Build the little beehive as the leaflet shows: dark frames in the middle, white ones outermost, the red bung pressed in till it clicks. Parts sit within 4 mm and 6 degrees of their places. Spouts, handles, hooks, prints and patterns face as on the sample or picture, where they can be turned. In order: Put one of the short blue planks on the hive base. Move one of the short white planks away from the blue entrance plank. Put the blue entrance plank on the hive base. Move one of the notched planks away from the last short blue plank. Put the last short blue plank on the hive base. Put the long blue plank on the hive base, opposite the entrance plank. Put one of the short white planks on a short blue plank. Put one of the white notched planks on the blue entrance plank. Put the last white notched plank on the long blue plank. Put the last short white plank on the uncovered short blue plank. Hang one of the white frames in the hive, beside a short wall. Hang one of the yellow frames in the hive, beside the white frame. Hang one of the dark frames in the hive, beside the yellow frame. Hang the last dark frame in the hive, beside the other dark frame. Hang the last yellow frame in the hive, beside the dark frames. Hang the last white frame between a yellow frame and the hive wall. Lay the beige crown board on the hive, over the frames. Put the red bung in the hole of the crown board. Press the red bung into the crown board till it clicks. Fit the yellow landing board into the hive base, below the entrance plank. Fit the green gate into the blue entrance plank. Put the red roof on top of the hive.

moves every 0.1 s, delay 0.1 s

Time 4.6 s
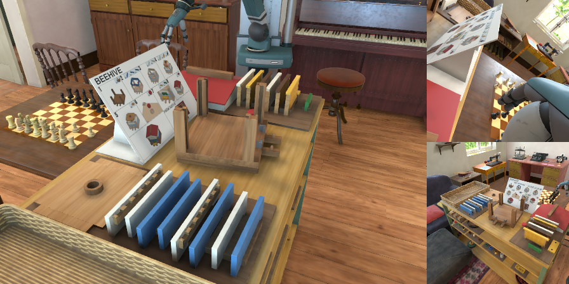C532 R464597612500600500430500428096t515488623i521606624m504606625e543536698

hold
B500500503
B500500509
B500500519
R501500500 B500500530
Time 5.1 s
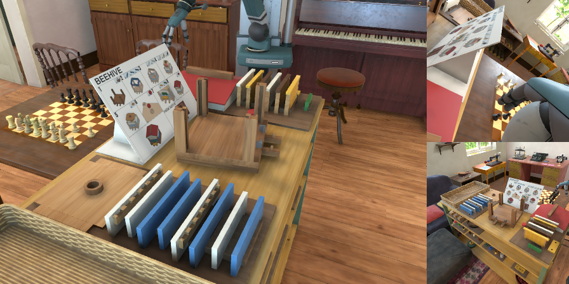C532 R467597609500600500432500427096t515488623i521606624m504606625e544536698

B500500540
R501500499 B500500548
B500500555
B500500562
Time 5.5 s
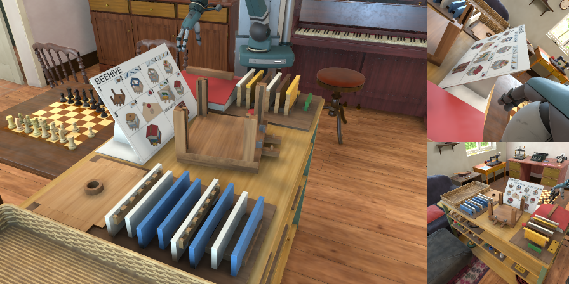C532 R487597596500600500443500418096t515488623i521606624m504606625e550536694

B500500568
B500500574
R501500500 B500500578
B500500580
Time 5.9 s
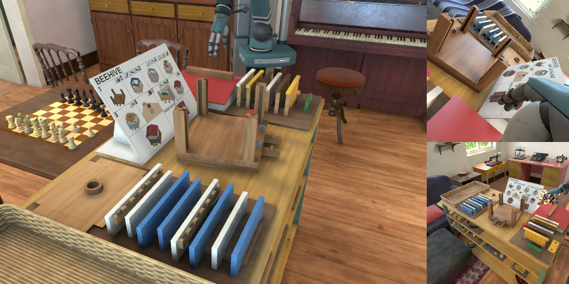C532 R520597581500600500462500408096t515488623i521606624m504606625e561536690

B500500582
B500500583
B500500582
B500500580
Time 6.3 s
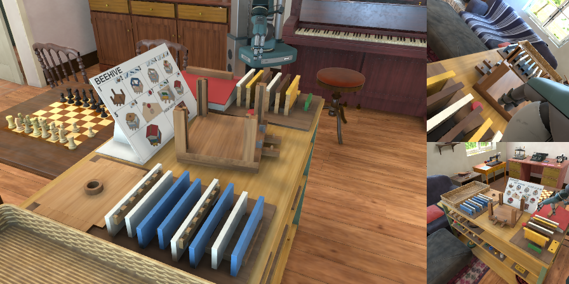C532 R561597573501600500485500401096t515488623i521606624m504606625e573536689

B500500577
B500500573
B500500568
B500500561
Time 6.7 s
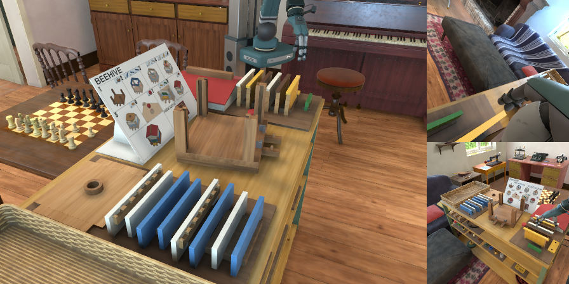C532 R593597574500600500505500400096t515488623i521606624m504606625e582536690

R500500500 B500500554
B500500545
B500500537
R499500500 B500500528
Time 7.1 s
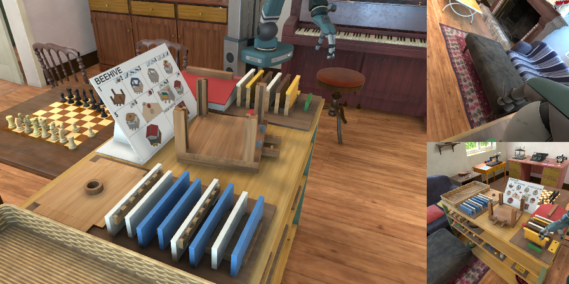C532 R621597580500600500521500402096t515488623i521606624m504606625e591536693

B500500518
B500500508
R500500499 B504500505
B513500510
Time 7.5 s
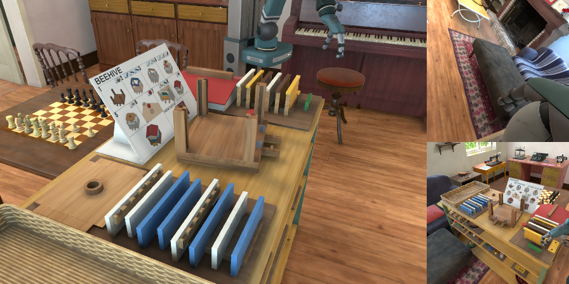C532 R626597581500600500525500403096t515488623i521606624m504606625e593536693

R501500499 B525500519
B536501527
R501501500 B546501535
R501501500 B554502540
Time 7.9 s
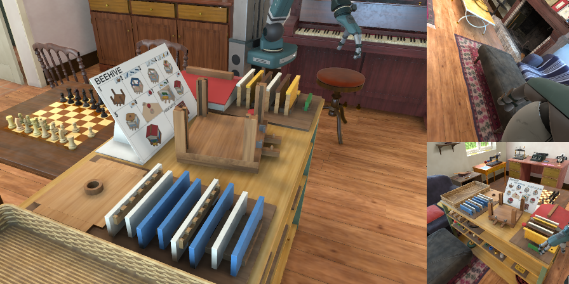C532 R649597577501600500532500405096t515488623i521606624m504606625e608536686

B560502545
R502500500 B564503549
B567503551
B568503551
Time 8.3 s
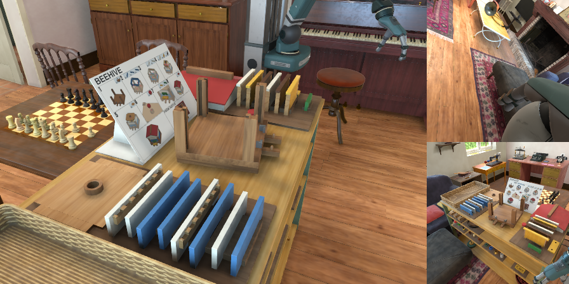C532 R694597573501600500545500411096t515488623i521606624m504606625e637536675

B566503549
B563503547
B557503542
B550502537
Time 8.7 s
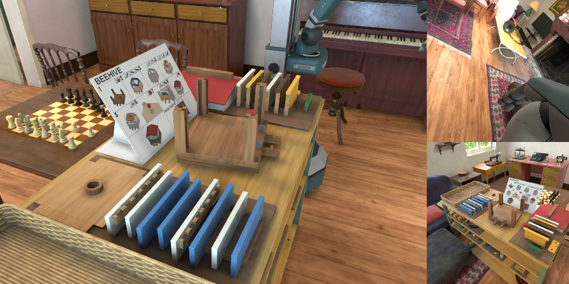C532 R738597575500600500557500418096t515488623i521606624m504606625e667536669

B541502530
R499499500 B531501522
R498499500 B520501514
B509501506
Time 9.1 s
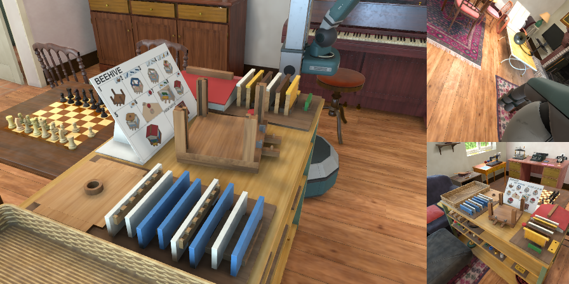C532 R760597578500600500563500422096t515488623i521606624m504606625e683536667

B503501500
B504501495
B509500492
B513500488
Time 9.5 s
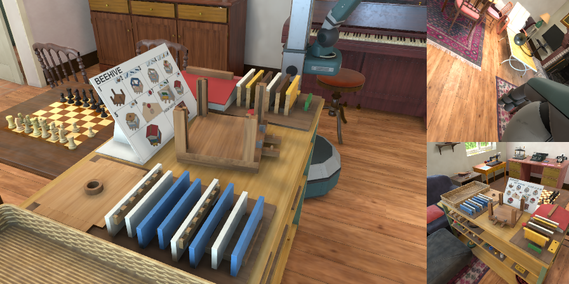C532 R761597577500600500562500422096t515488623i521606624m504606625e685536666

B517500483
B521500479
R500501499 B525500475
B529500471
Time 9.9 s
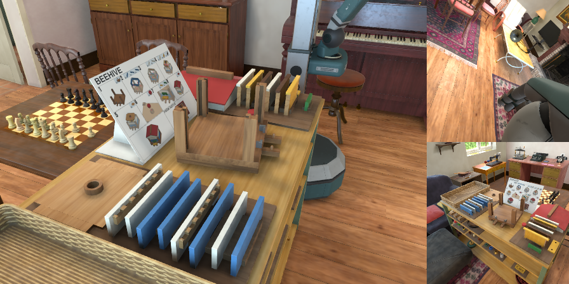C532 R762597568500600500558500419096t515488623i521606624m504606625e691536661

B533499468
R500500499 B537499464
R500500499 B540499461
B543498458
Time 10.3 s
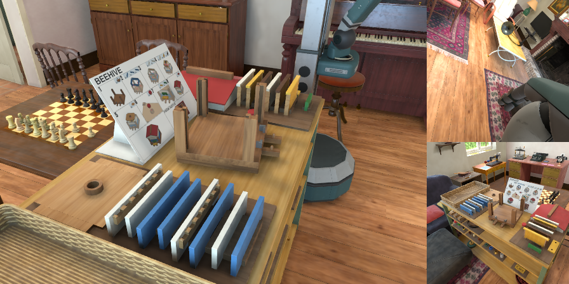C532 R763597552500600500550500413096t515488623i521606624m504606625e701536652

B546498454
B549498453
B553497451
B556497447
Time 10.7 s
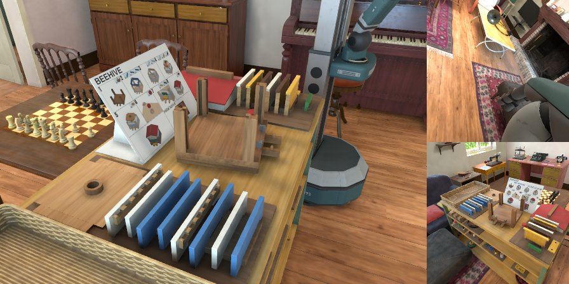C532 R761597531500600500538500407096t515488623i521606624m504606625e714536637

B559497446
B561496444
B563496441
B565496441
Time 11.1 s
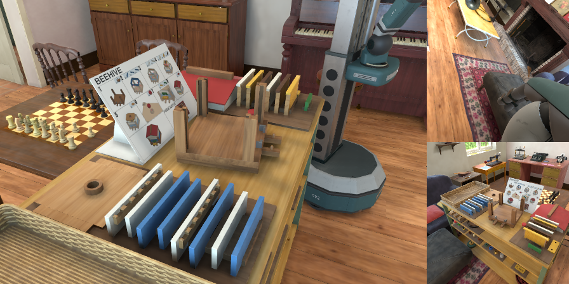C532 R755597504500600500521500402096t515488623i521606624m504606625e726536617

R499500500 B568496440
B570495437
B571495435
B572495436
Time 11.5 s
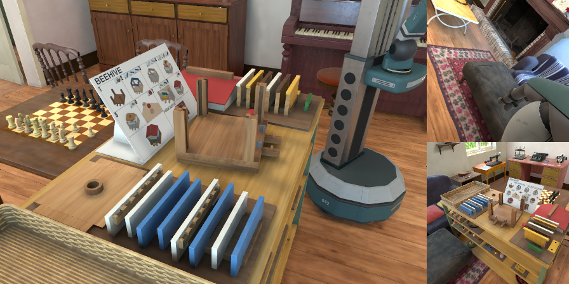C532 R745597479500600500505500400096t515488623i521606624m504606625e734536599

B574495435
B576495433
B576495432
R499500500 B576494431
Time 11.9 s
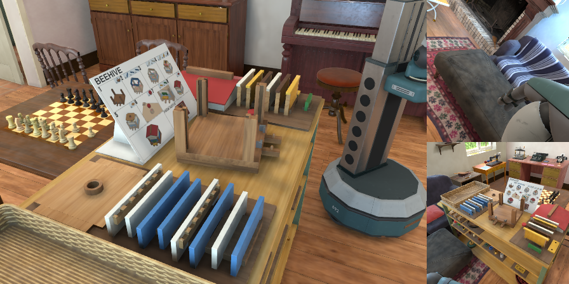C532 R728597451500600500485500401096t515488623i521606624m504606625e741536571

B577494431
B577494432
B577495433
B577494432
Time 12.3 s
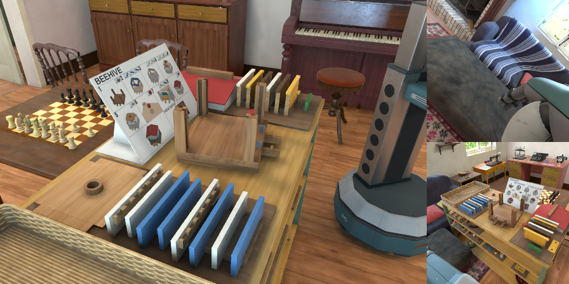C532 R701597424500600500462500408096t515488623i521606624m504606625e741536533

B577494431
B576494432
B575495434
B574495435
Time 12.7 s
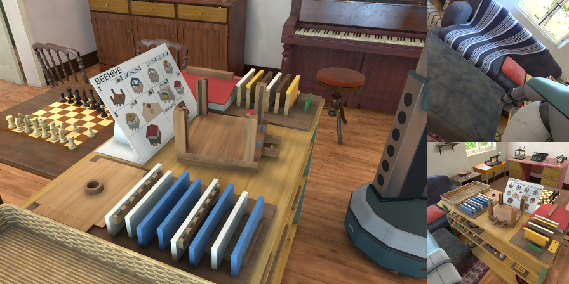C532 R672597406500600500443500418096t515488623i521606624m504606625e734536504

B573495436
B572495437
B570496439
B568496441
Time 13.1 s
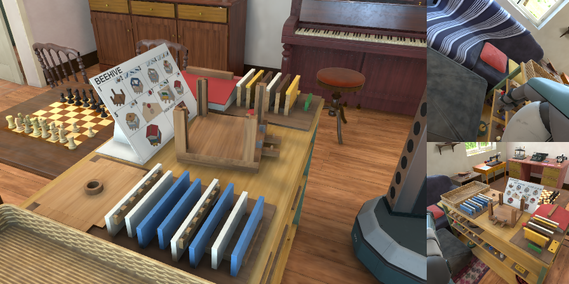C532 R641597394500600500428500430096t515488623i521606624m504606625e722536479

B566496443
B564496444
B562497447
B559497450
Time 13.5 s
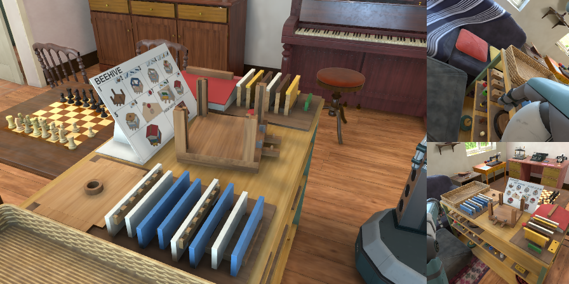C532 R616597390500600500418500443096t515488623i521606624m504606625e711536463

B556497452
R500500500 B553497454
B551498458
B548498461
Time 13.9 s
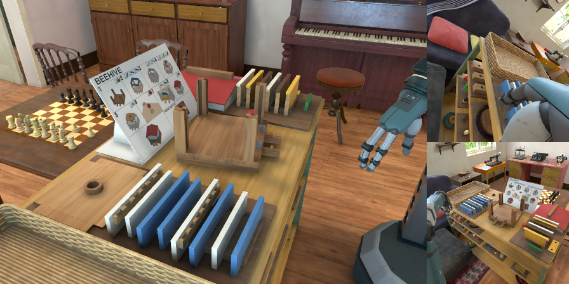C532 R589597389500600500410500457096t515488623i521606624m504606625e693536443

B544498463
B541499465
B538499470
B534499472
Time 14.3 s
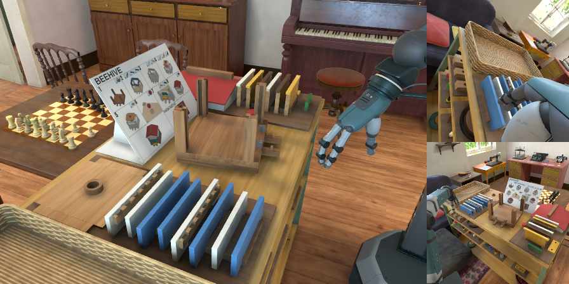C532 R572597391500600500406500467096t515488623i521606624m504606625e682536435

B530499474
B526499479
B523500483
R501500499 B519500486
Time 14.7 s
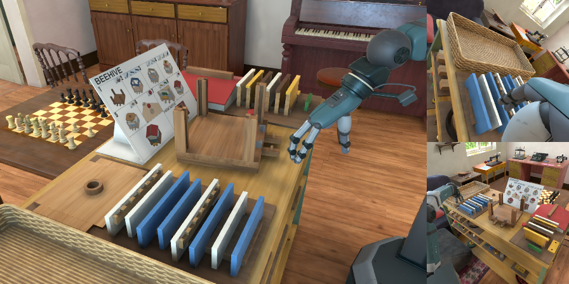C532 R559597394500600500403500474096t515488623i521606624m504606625e672536428

B515500487
B511500489
B507500493
B504500496
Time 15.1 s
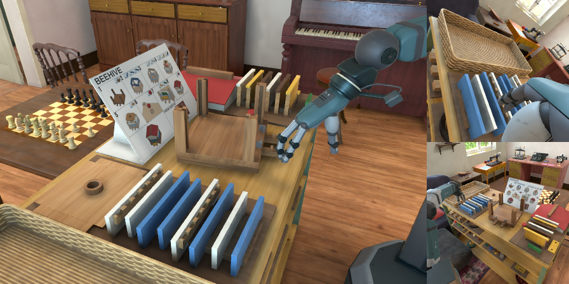C532 R553597394500600500403500477096t515488623i521606624m504606625e666536425

B501500492
B500500482
B501500467
R499500501 B502500454
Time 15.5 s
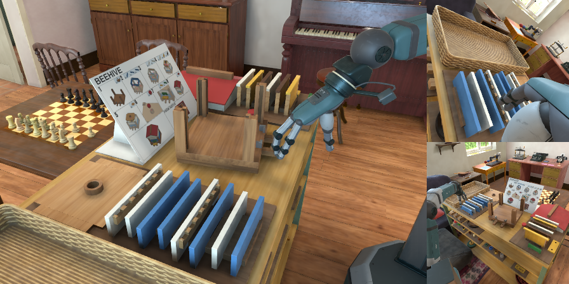C532 R551597402500600500402500482096t515488623i521606624m504606625e665536427

R499500501 B502500444
B502500437
B502500430
B502500425
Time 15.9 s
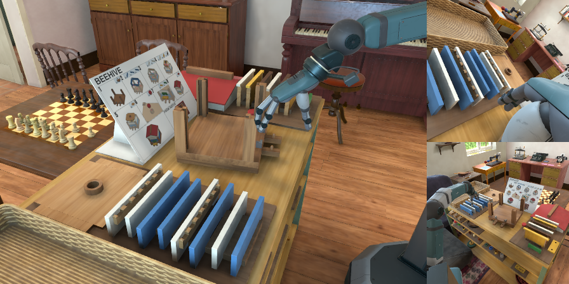C532 R546597427500600500400500498096t515488623i521606624m504606625e663536433

R500500501 B502500423
R500500501 B502500424
B502500428
B502500434
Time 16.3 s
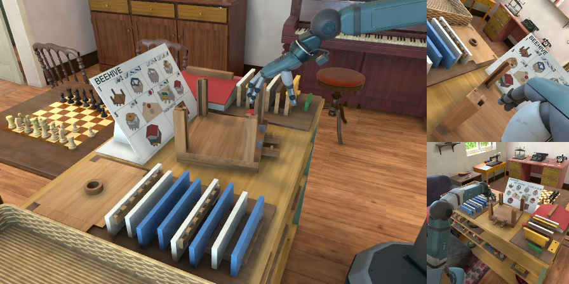C532 R545597465500600500402500520096t515488623i521606624m504606625e661536444

B502500443
B502500453
R500500499 B501500465
B500500478
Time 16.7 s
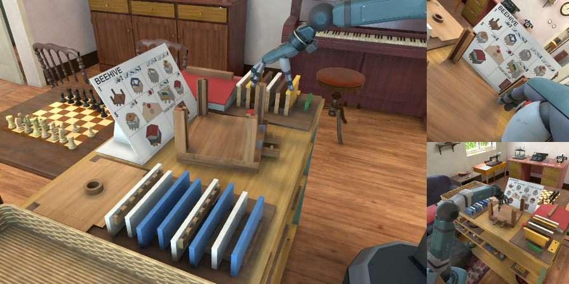C532 R550597493500600500407500537096t515488623i521606624m504606625e661536454

hold
R500499499
hold
R500500500
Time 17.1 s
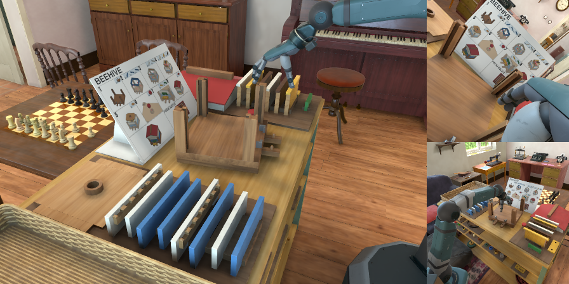C532 R551597495500600500408500538096t515488623i521606624m504606625e661536454

hold
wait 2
R500498500
R500493500e500493500
R500487500e500486500
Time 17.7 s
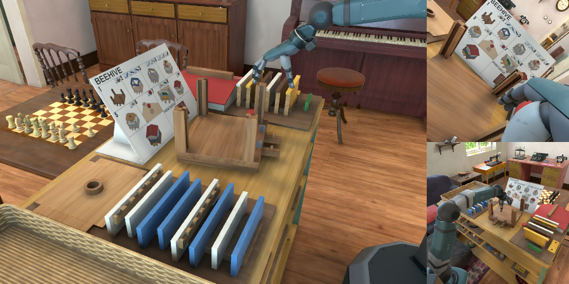C532 R551597495500600500407500538096t515488623i521606624m504606625e661535454

R500481500e500480500
R500476500e500479500
R500474500e501478500
R500475500e500479500
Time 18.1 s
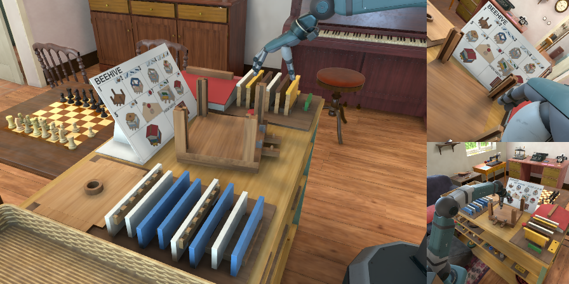C532 R551587495500600500407500538096t515488623i521606624m504606625e661526454

R500477500e500479500
R500479500e500479500
R500479500e500479500
R500479500e500479500
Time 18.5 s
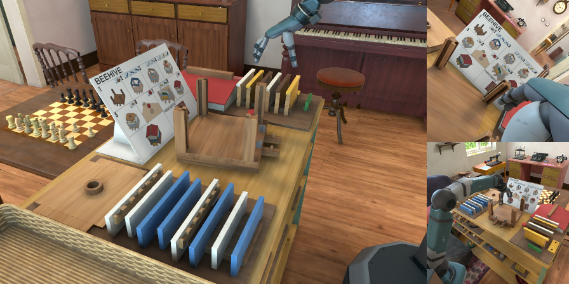C532 R551578495500600500407500538096t515488623i521606624m504606625e661517454

R500479500e500479500
R500480500e500479500
R500480500e500479500
R500480500e500479500
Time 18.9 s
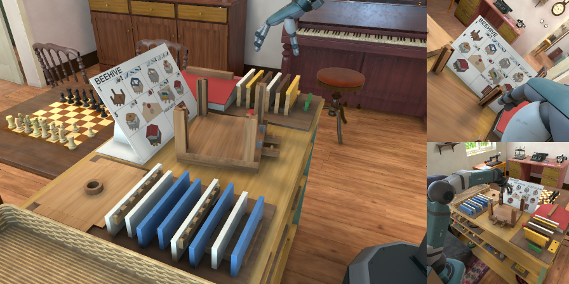C532 R551569495500600500407500538096t515488623i521606624m504606625e661508454

R500480500e500479500
R500481500e500479500
R500484500e499479500
R500491500e499485500
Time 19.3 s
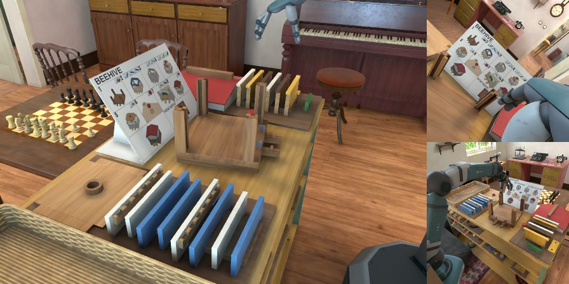C532 R551560495500600500407500538096t515488623i521606624m504606625e661499454

R500497500
hold
hold
hold
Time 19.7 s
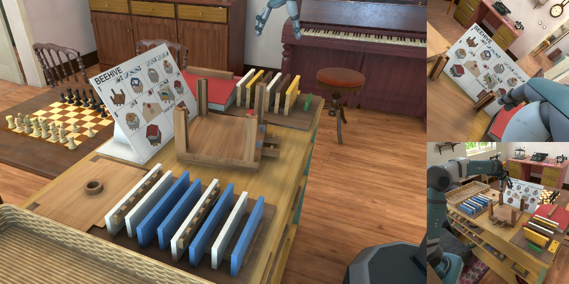C532 R551559495500600500407500538096t515488623i521606624m504606625e661498454

hold
Rt502501500i500502499
Rt527518502i501506497m500506499
Rt554548492i503523487m500519496
Rt556575473i504533479m500533488
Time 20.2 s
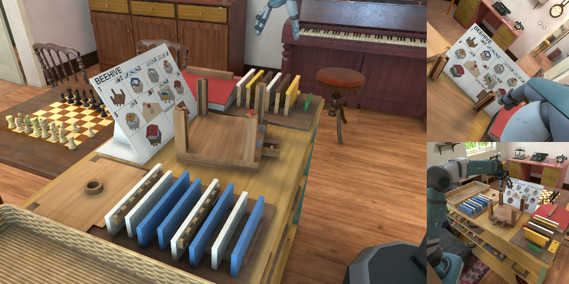C532 R551559495500600500407500538096t532498625i522607624m504610625e661498454

Rt523588456i505532475m500533484
Rt488571459i503521481m500522486
Ri502508491m500510491
Rt485515492i500501498m500505494
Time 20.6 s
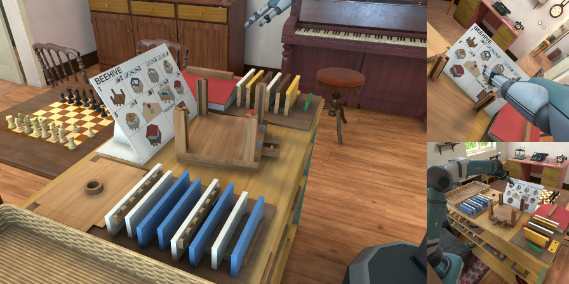C532 R551559495500600500407500538036t569594580i526642599m504647608e661498454

Ri499486510m501496502
Rt501498501i498463515m501474513
Rt501497503i497448507m501450512
Rt502496503i498456496m500447501
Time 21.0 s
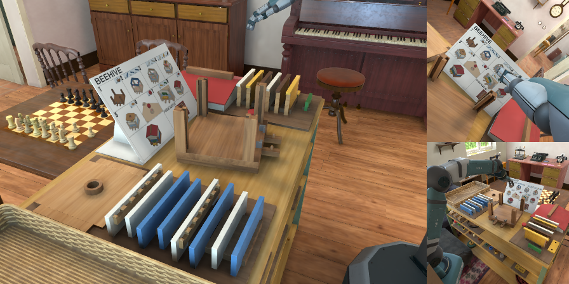C532 R551559495500600500407500538000t560600577i524604613m505620619e661498454

Rt504496503i499478494m500466495
Ri500492495
Rm500494497
Rm500497497
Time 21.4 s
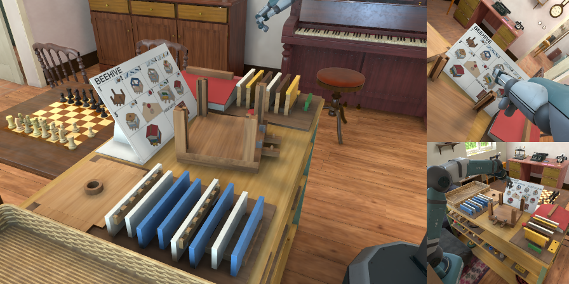C532 R551559495500600500407500538000t564596580i523581605m505586613e661498454

B502500498
B511500489
B524499474
B539499459
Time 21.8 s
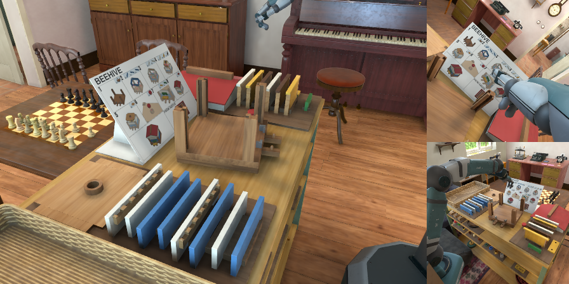C532 R550558498499600500408500540000t564596580i523581605m505584611e659498455

R497502501 B550498449
B558497439
R499501501 B562496435
R492505495 B561497439
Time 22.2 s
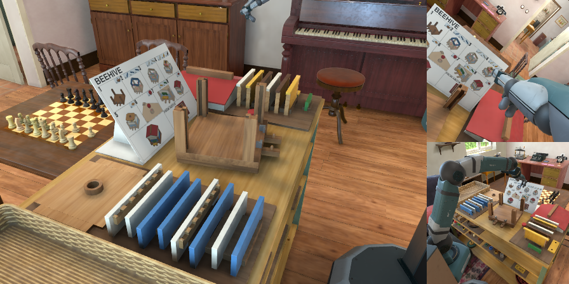C532 R541558527499600499417499556000t564596580i523581605m505584611e636498462

B557497443
B549498449
B537499460
B523499474
